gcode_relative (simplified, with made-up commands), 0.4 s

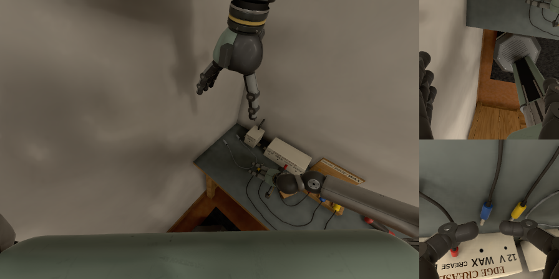R 416 -323 44, 48 -13 -87, 45 88 12, 21, tips 0 -21 128, 23 103 129, 0 19 130, -23 102 129. L 421 -55 535, 6 8 -99, -65 -75 -10, 126, tips 0 76 145, 23 -74 147, 0 -74 147, -23 -74 147. Base. Camera 127 -4 752, 61 -1 -80, -2 -100 0

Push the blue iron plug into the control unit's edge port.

T1 G91 G1 X18.3 Y-2.6 Z-20.8 A4.5 B15.0 C0.8 S21.0
T2 G91 G1 X0.8 Y0.0 Z-0.2
